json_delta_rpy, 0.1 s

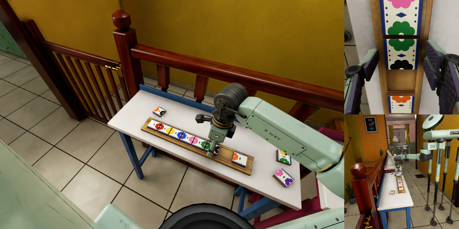R 582 74 40, 0 0 -100, 100 9 0, 64. Base. Camera 223 41 578, 57 35 -74, 52 -85 0

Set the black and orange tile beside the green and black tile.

{"arm": {"position": {"x": 2.8, "y": 9.9, "z": 7.7}, "rotation": {"roll": 0.6, "pitch": -2.0, "yaw": -0.5}, "grip": 0.55}}
